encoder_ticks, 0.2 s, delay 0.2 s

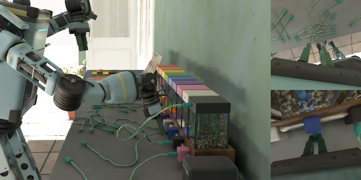R joints 64 27 -54 75 42 -79 36, 608 -223 878, 34 -1 -94, 0 -100 0, 12. L joints 126 46 -81 141 109 -89 70, 276 144 1174, 19 -9 -98, -45 -89 0, 30. Torso joints 498. Base. Camera 419 -1527 1294, 6 98 -19, 100 -6 1
2782,2354,1430,2898,2524,1151,2462,12,3477,2570,1131,3653,3285,1032,2849,30,498,0,0,2048

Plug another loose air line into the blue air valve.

2779,2357,1433,2904,2525,1149,2463,31,3477,2570,1131,3653,3285,1032,2850,30,498,0,0,2048
